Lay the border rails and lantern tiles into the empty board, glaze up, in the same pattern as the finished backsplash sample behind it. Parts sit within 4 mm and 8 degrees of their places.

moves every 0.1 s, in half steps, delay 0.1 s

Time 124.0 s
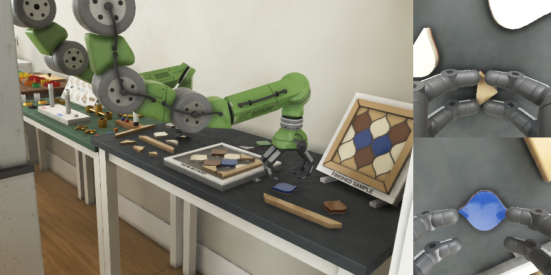C517 R560606511500600500402500479047t518469631i518532631m482532631r482469631e489551480 L480613628500600500501500600003t518510632i518490632m482490631r482510632e423550574

Lt500496496i500507495m500508495r500492494
L497498499t500495496i500507495m500509495r500491494
L497490499
L497480499
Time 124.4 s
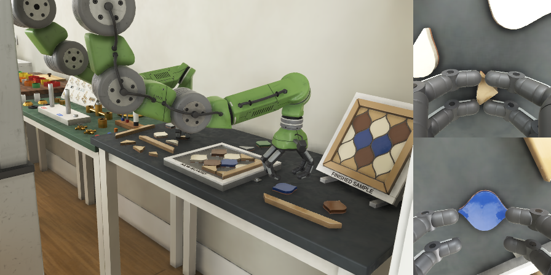C517 R560606511500600500402500479047t518469631i518532631m482532631r482469631e489551480 L479614628500600500501500600003t518510631i518491631m482490631r482510631e423550574

L501464494i500507496
L509450485
L521448470
L535458451498502501500
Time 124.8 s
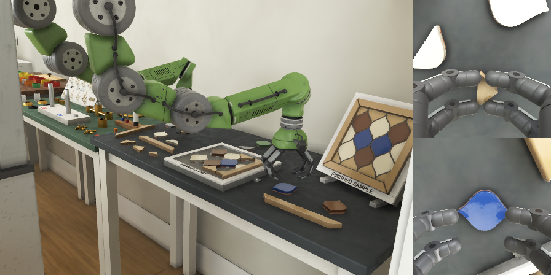C517 R560606511500600500402500479047t518469631i518532631m482532631r482469631e489551480 L480607627500600501501499600003t518510631i518491630m482490631r482510631e423549573

L547468436
L555478428
L558488424500502500500
L558496424
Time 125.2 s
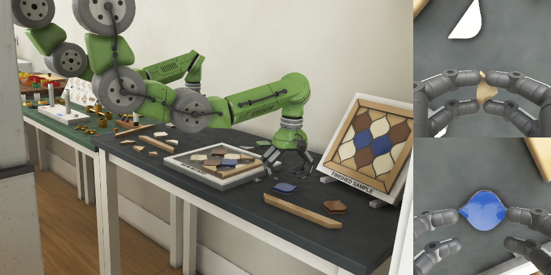C517 R560606511500600500402500479047t518469631i518532631m482532631r482469631e489551480 L490600614500600500502500600003t518510631i518491630m482490631r482510631e428547568

L557498422
L557498422
L558498424499502498500
L558498424
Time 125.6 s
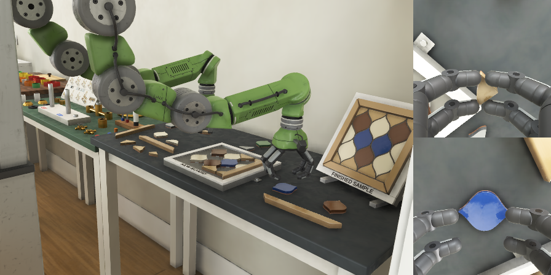C517 R560606511500600500402500479047t518469631i518532631m482532631r482469631e489551480 L503600598500600500503500600003t518510631i518491630m482490631r482510631e435545562

L552502430499502498500
L543508441
L528510458
L513506477
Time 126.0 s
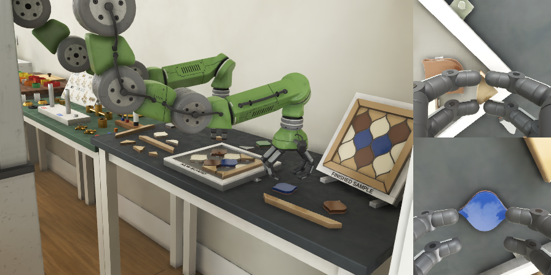C517 R560606511500600500402500479047t518469631i518532631m482532631r482469631e489551480 L514601584500600500504500600003t518510631i518491630m482490631r482510631e442541556

L503504491
hold
hold
Lt500495497i500506497m500509494
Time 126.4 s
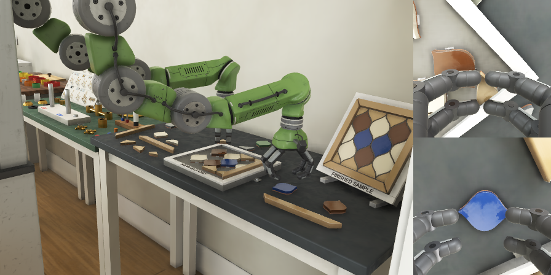C517 R560606511500600500402500479047t518469631i518532631m482532631r482469631e489551480 L517602580500600500504500600003t518510631i518491630m482490631r482510631e444541555

hold
R497500499499504498500
R496504498499506498500 L494502499
R494510494500508500500 L493508497
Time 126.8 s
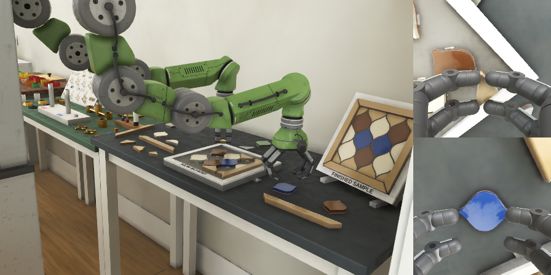C517 R560606511500600500402500480047t518469631i518532631m482532631r482469631e489551480 L517602580500600500504500600003t518510631i518491630m482490630r482510631e444541555

R494518494500510500500 L493514497
R495522496 L493518497500498500500
R496524498 L494520499
R499520498 L497516499
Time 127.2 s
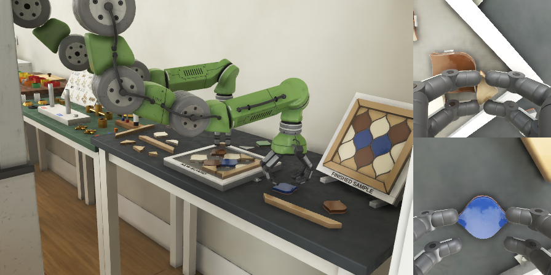C517 R559610510500600500401500486047t518469631i518532631m482532631r482469631e488553479 L516605580500600500503500600003t518510631i518491630m482490630r482510631e443542554

R497514499 L497510499
R497506499 L497506499
hold
L496498501
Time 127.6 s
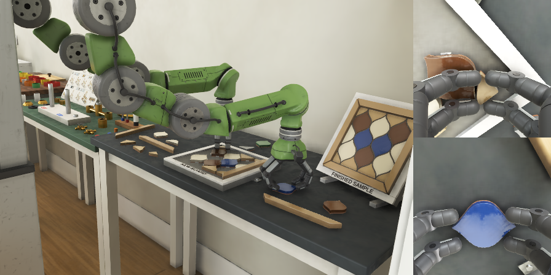C517 R559613510500600500401500486047t518469631i518532631m482532631r482469631e488554479 L517608580500600500503500600003t518510631i518491630m482490630r482510631e443542554

hold
hold
R497498499500502500500
Li500506498r500490494
L496498501
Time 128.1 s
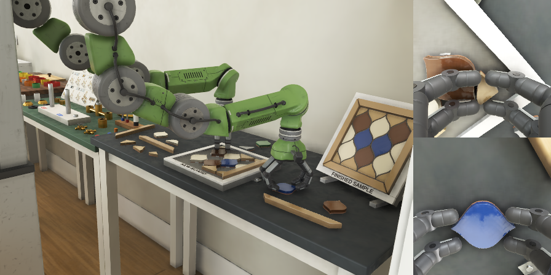C517 R559613510500600500401500486047t518469631i518532631m482532631r482469631e488554479 L516608580500600500503500600003t518510631i518491630m482490630r482510631e443542554

hold
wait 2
Rt500504500i500495500m500496500r500505500 Lt500497499i500503499m500505498r500495497
Lt500500499i500501500m500501500r500499500
Ri500495500m500495500r500505500 Lt500501500i500499500m500499500r500501500
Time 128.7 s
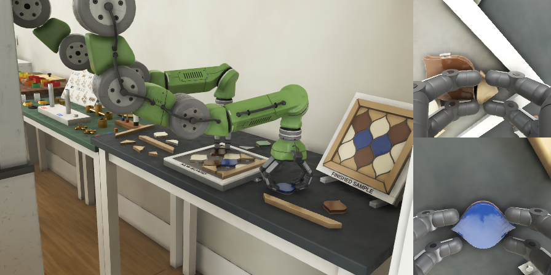C517 R559613510500600500401500486044t518470631i518530631m482530631r482470631e488554479 L516608580500600500503500600003t518510631i518491631m482490630r482510631e443542554

Rt500505500i500495500m500495500r500505500 Lt500502500i500498500m500498500r500502500
Ri500495500m500495500r500505500 Lt500503500i500497500m500497500r500503500
Rt500500499i500498499m500498499r500502499 Lt500504500i500496500m500496500r500504500
Rt500502498i500495497m500494497r500505497 Lt500505500i500493500m500495500r500506500
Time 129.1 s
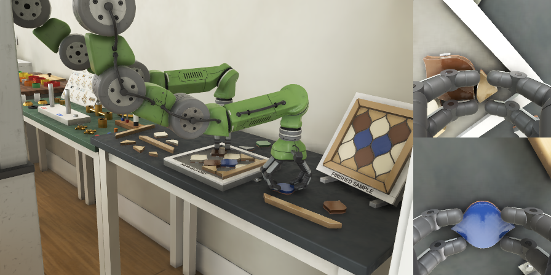C517 R559613510500600500401500486038t518473632i518527632m482528632r482474632e488554479 L516608580500600500503500600007t518513631i518489631m482488631r482512631e443542555

Rt500504497i500491496m500491496r500508496
Rt500505497i500491496m500490496r500510496 Li500496500
Lt500500499
R498492501 L496492501
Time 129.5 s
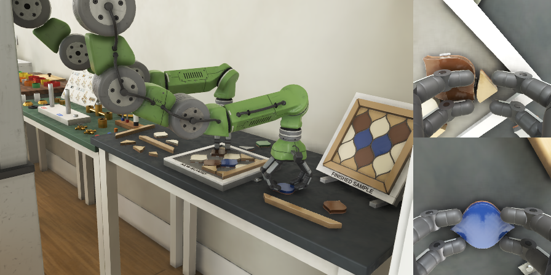C517 R559613510500600500401500486038t518473631i518527631m482527631r482473631e488554479 L516608580500600500503500600017t518517631i518484631m482484631r482517631e443542554

R498480501 L496480501r500500499
R492462505500496500500 L490466499500502500500
R482450512500490500500 L479454497500508500500
R466446529500484500500 L459462496500512500500
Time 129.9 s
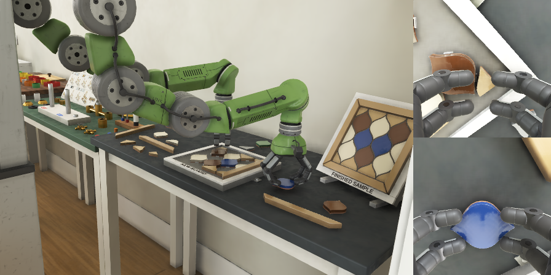C517 R559609511500600500401500485038t518473631i518527630m482527631r482473631e488553479 L516604580500600500504500600017t518516630i518484631m482484631r482517630e442542554

R448454548500478500500 L436478494500514500500
R433468563500476500500 L417494494500516500500
R425482571500474500500 L407500494500518500500
R419490577500474500500 L402502493499518503500
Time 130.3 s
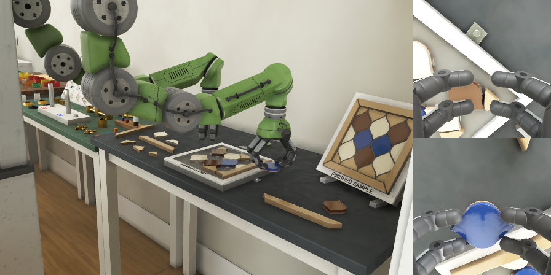C517 R548601522500600500405500469038t518473631i518527630m482527631r482473631e483551482 L502599579501600500515499599017t518516630i518483631m482484631r482517630e432550552

R419496577500474500500 L401502491499518503500
R419498577501474502500 L401500491499518503500
R419500577501476502500 L401500491499518503500
R419498577501476502500 L401508491499516503500
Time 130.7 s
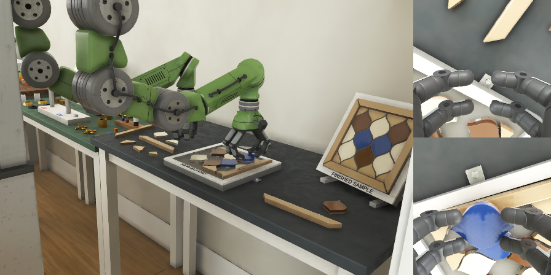C517 R529600540500600500414500450038t518473631i518527630m482527631r482473631e474552487 L479599577501600500529499596017t518516630i518483631m482484631r482517630e411559546

R421498576500474500500 L399522492499516503500
R428502569500476500500 L408528491499518503500
R439508557501478502500 L424526493498516501500
R457510540501482502500 L447518496498514501500
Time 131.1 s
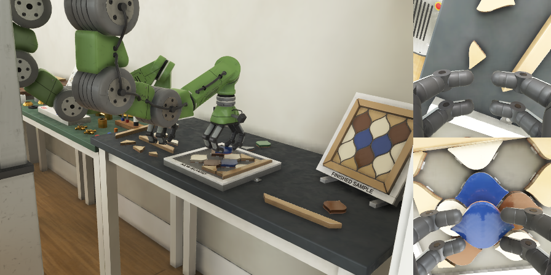C517 R515601553501600499422500437038t518473631i518527630m482527631r482473631e470552492 L463603575501600500539500592017t518516630i518483631m482484631r482517630e398563542

R477506523503488501500 L470512498501508502500
R491504508503494501500 L488504496501504502500
L495502496
R499498498
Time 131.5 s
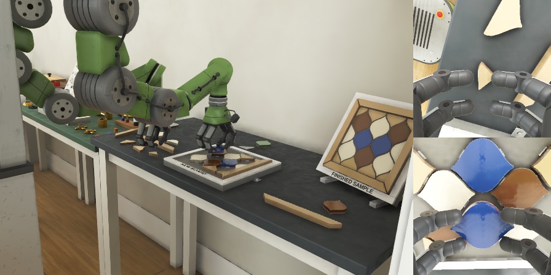C517 R511602558500600500428500431038t518473631i518527630m482527631r482473631e469553494 L457606575500600500544500590017t518516630i518483631m482484631r482517630e392565539

hold
hold
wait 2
R501500497 L501500497
hold
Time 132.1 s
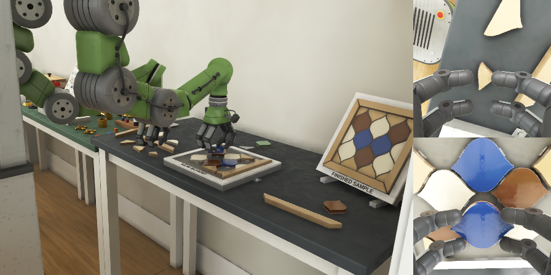C517 R511602558500600500428500431038t518473631i518527630m482527631r482473631e469553494 L457606575500600500544500590017t518516630i518483631m482484631r482517630e392565539

hold
hold
R498502497 L499504498
R497506495 L497508499
R495512496 L497516499
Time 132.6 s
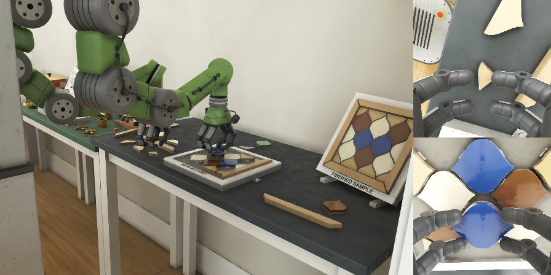C517 R511603558500600500428500431038t518473631i518527630m482527631r482473631e469553494 L457607575500600500544500590017t518516630i518483631m482484631r482517630e392565539

R496516498500498500500 L497522499
R497518499 L497524499
R499518498 L499522498
R499514498 L499518498
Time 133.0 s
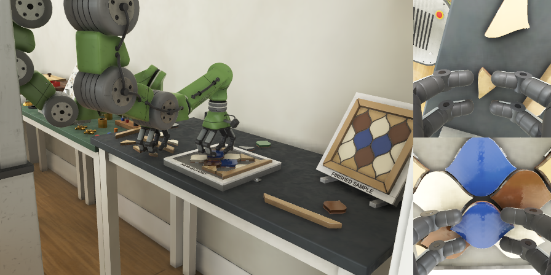C517 R510606558500600500428500430038t518473631i518527630m482527631r482473631e468554494 L457611575500600500544500590017t518516630i518483631m482484631r482517630e391567539

R499508498 L499512498500502500500
L497506499
R499500498
hold
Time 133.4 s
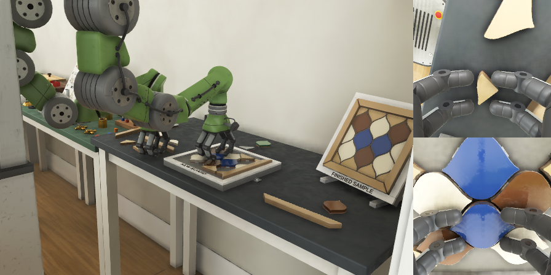C517 R510608557500600500428500430038t518473631i518527630m482527631r482473631e468555493 L457614575500600500545500589017t518516630i518483631m482484631r482517630e391568539

Rt500505499i500491497m500490496r500511496 L499498498
Rt500504499i500493498m500493497r500508497 Lt500497500i500503500m500503500r500498500
Rt500501499i500498499m500497499r500503499 Lt500495500i500505500m500505500r500495500
Rt500499500i500501500m500501500r500499500 Li500505500
Rt500498500r500498500 Lt500496500i500505500m500505500r500495500
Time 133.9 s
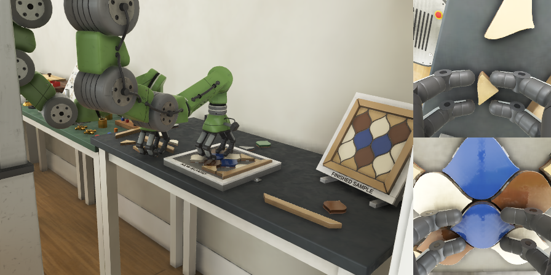C517 R510608557500600500428500430038t518473631i518527631m482527631r482473631e468555493 L457614575500600500545500589012t518514630i518485631m482486631r482515630e391568539

Rt500497500i500503500m500503500r500497500 Lt500497500i500505500m500505500r500495500
Rt500496500i500504500m500504500r500496500 Lt500497500i500505500m500505500r500495500
R499500498i500504500 Lt500497500i500505500m500505500r500495500
Rt500499500 Lt500500499i500502498m500502498r500498498
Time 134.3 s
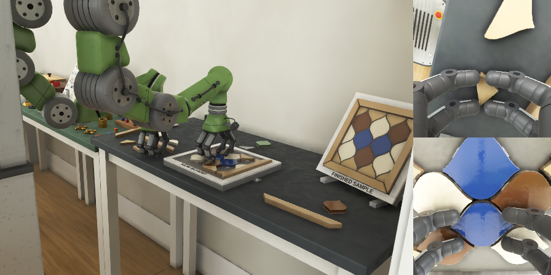C517 R510608557500600500428500430043t518470631i518529631m482529631r482471631e468555493 L457614575500600500545500589004t518510631i518490631m482491631r482510631e391568539

Lt500498497i500506496m500505496r500495496
Lt500496496i500508494m500508494r500492494
R499496498m500501500 L500498500i500508495r500491495
R499486498 L499486498
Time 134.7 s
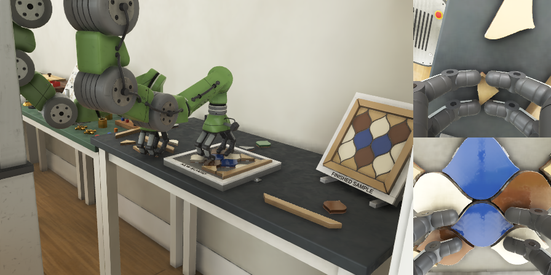C517 R510608557500600500428500430047t518469631i518531631m482531631r482469631e468555493 L457614575500600500545500589003t518511630i518491631m482491630r482510631e391568539

R501474497 L499472498500498500500
R507462488 L502458496500490500500
R517458479500498500500 L506450494500480500500m500507496
R535470463 L511452491500472500500
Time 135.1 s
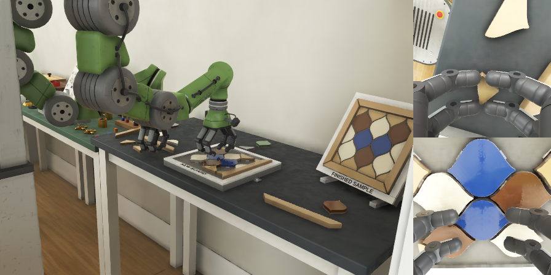C517 R511604557500600500428500431047t518469631i518531631m482532631r482469631e469554493 L457609575500600500542500591003t519510630i518491631m482491630r482510631e392566539

R551488447500496500500 L514462488500466500500
R563500435e518490476 L519474485500464500500
R569500431499496498500 L521484484500462500500
R573498428499494498500 L521492484500462500500
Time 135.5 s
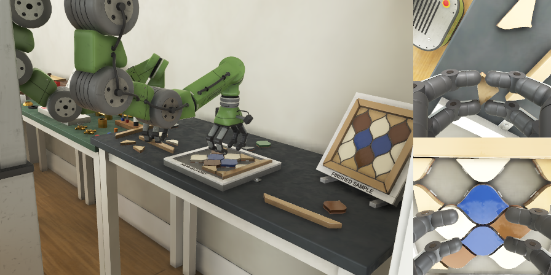C517 R521600547500600501430500429047t518469631i518531631m482532631r482469631e471552489 L460601573500600500520500598003t519510630i518491631m482491630r482510631e395563540

R572500427 L518500484500462500500
R572498427500496500500 L520498482500462500500
R572498427499496498500 L520498482500462500500
R572498427499496498500 L521498484500464500500
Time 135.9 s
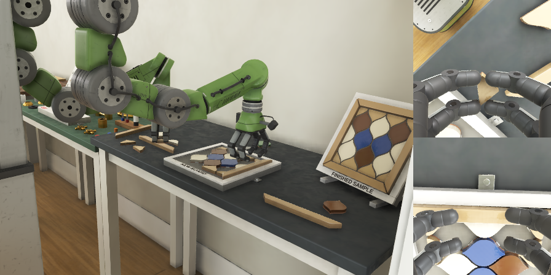C517 R537600532500600501432500426047t518469631i518531631m482532631r482469631e477550484 L465600570500600500492500600003t519510630i518491631m482491630r482510631e398563540

R571498430499496498500 L521498484499464498500
R570498428499496498500 L519498485499462498500
R570498428499496498500 L519500485500462500500
R572496427499496498500 L519500485500462500500
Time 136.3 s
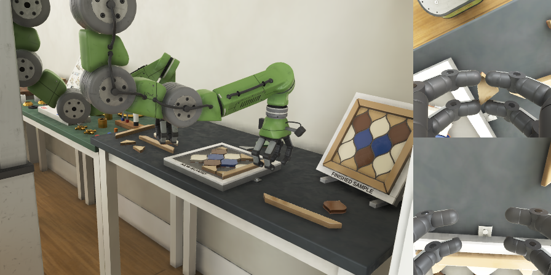C517 R552600517500600500435500424047t518469631i518531631m482532631r482469631e485548481 L469600566500600500465500594003t519510630i518491631m482491630r482510631e402564541

R570498428499496498500 L519498485500464500500
R571498430499496498500 L518498484500464500500
R570500428499496498500 L518498484500462500500
R570510428499496498500 L519498485499462498500
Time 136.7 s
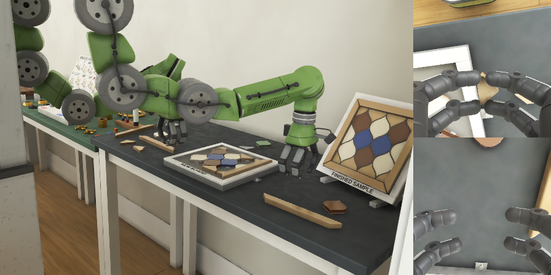C517 R568600502500600500437500422047t518469631i518531631m482532631r482469631e495544477 L474600563500600500441500581003t519510630i518491631m482491630r482510631e405565541

R568520432499496498500 L519498485499462498500
R557522441501496497500 L519498485500462500500r500490494
R546518453501496497500 L519498485500464500500
R526512471 L518500484500464500500
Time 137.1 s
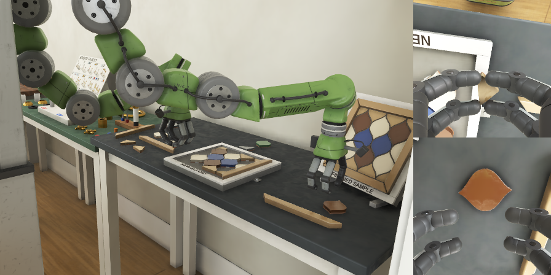C517 R582604487499600500439500420047t518469631i518531631m482532631r482469631e506540472 L479600560500600500421500561003t519510630i518491631m482491630r482510631e409565540

R512502485499498498500 L518498484499462498500
R501500497 L517498486499462498500
L517496486500462500500
L519498485500462500500
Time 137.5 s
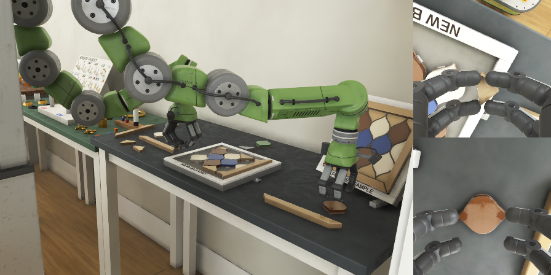C517 R587606483500600500441500419047t518469631i518531631m482532631r482469631e510538471 L483600557500600500407500538003t519510630i518491631m482491630r482510631e413565540

L518500484502464499500
L516504487501466497500
R497496499 L511508491499468498500
R497496499 L506508494500476500500
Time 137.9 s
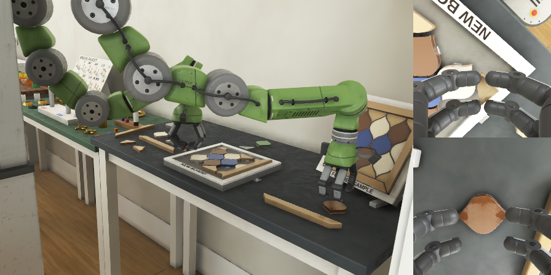C517 R587606483500600500441500419047t518469631i518531631m482532631r482469631e510538471 L487601554500600500401500512003t519510630i518491631m482491630r482510631e416566539

L501504497500486500500
L497502499
hold
hold
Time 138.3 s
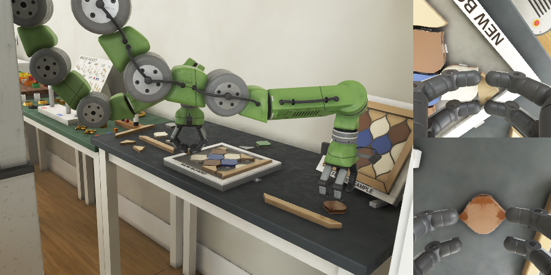C517 R587606483500600500441500419047t518469631i518531631m482532631r482469631e510538471 L489602553500600500400500499003t519510630i518491631m482491630r482510631e417566539

hold
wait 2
R494496502 L496496501
hold
L496498501
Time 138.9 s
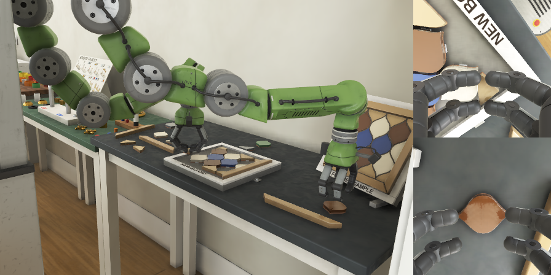C517 R586606483500600500441500419047t518469631i518531631m482532631r482469631e510538471 L489602553500600500400500500003t519510630i518491631m482491630r482510631e417566539

hold
hold
R497502499 L498502501
R497508499500498500500 L497506502500502500500
R497516499 L497512502500504500500
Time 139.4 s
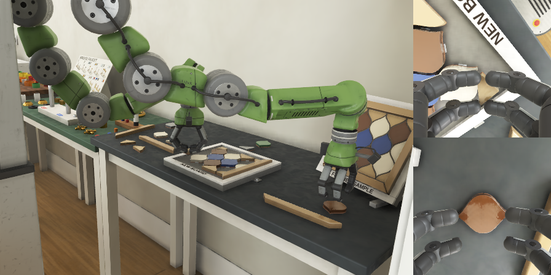C517 R586606483500600500441500419047t518469631i518531631m482532631r482469631e510538471 L488603553500600500400500500003t519510630i518491631m482491630r482510631e417567539

R497520499502498499500 L497516499t500496498m500507497r500490493
R496522498 L497518499
R497522499 L497518499
R497516499 L496514501
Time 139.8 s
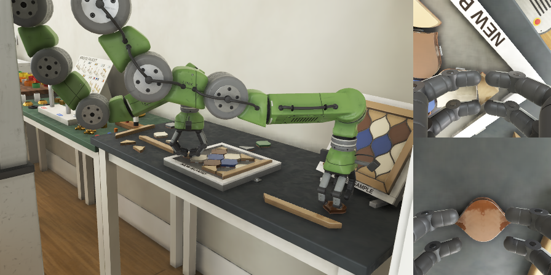C517 R586611483500600500442500419047t518469631i518531631m482532631r482469631e510540471 L488606553500600500400500502003t519510630i518491631m482491631r482510631e416568539

R497510499 L496510501
R497504499
hold
hold
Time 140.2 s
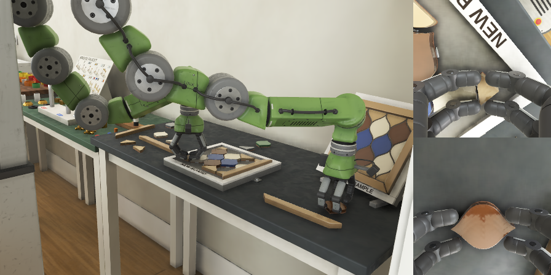C517 R587614483500600500442500419047t518469631i518531631m482532631r482469631e511540471 L488608553500600500400500501003t519510630i518491631m482491630r482510631e416568539

hold
Rt500504500i500495500m500495500r500505500 Lt500498499i500504498m500503498r500494496
Lt500499500i500501500m500501500r500499500
Rt500504500i500495500m500495500r500505500 L497496499t500501500i500499500m500499500r500501500
Rt500505500i500495500m500495500r500505500 Lt500502500i500498500m500498500r500502500
Rt500502500i500495500m500495500r500505500 Lt500503500i500497500m500497500r500503500
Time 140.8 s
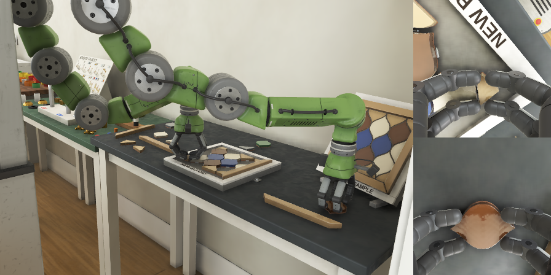C517 R587614483500600500442500419039t518472631i518527631m482527631r482473631e510540471 L488608553500600500400500502004t519511630i518491631m482491631r482511631e416568539

Rt500501499i500497499m500497499r500503499 Lt500506500i500493500m500492500r500506500
Rt500503498i500494497m500493497r500506497 Lt500510500i500489500m500488500r500510500
R496496501t500505497i500491495m500490495r500510495 L498496501t500508501
R496486501i500491496 L498486501t500505500
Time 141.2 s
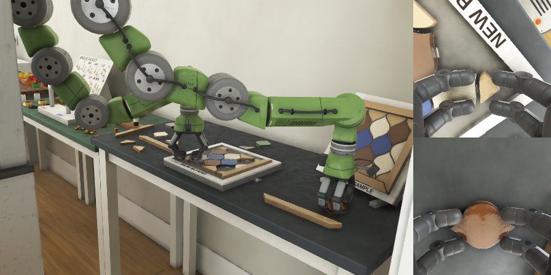C517 R587614483500600500442500419038t518472631i518527631m482527631r482473631e511540471 L488608553500600500400500502020t519519630i518483631m482482630r482518631e416568539

R497472502 L497476502
R488456510m500491496 L493464512500492500500
R478446524498502501500 L488458525500482500500
R460450545498506501500 L481468548500472500500
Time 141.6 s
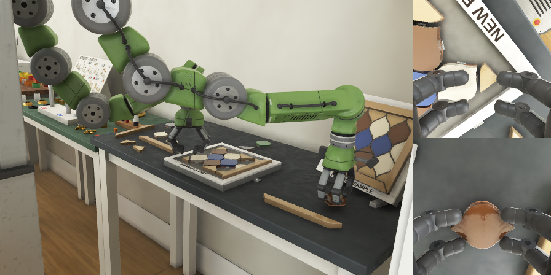C517 R585607485500600501442501419038t518472631i518527631m482527631r482473631e509540471 L488602555500600500400500498027t519522630i518478631m482478631r482522631e417567540

R446460567500506500500 L477486567500466500500
R434474582500506500500 L473498582500464500500
R429484589500506500500 L471500591500464500500
R426494591501508502500 L472498595500464500500
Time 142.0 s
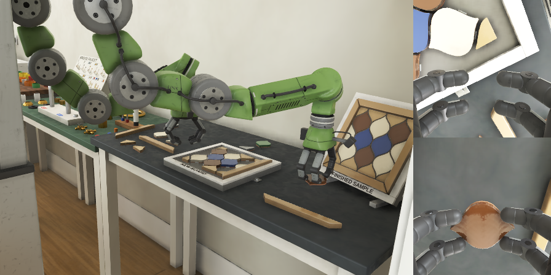C517 R574600499501600500438500421038t518472631i518527631m482527631r482473631e501542476 L483600569500600499404500474027t519522630i518478631m482478631r482522631e416565544

R426498591501508502500 L472498595502464499500
R426500591501506502500 L470498594503464501500
R426498591498506501500 L469500595503462501500
R426498591500506500500 L469510595500462500500
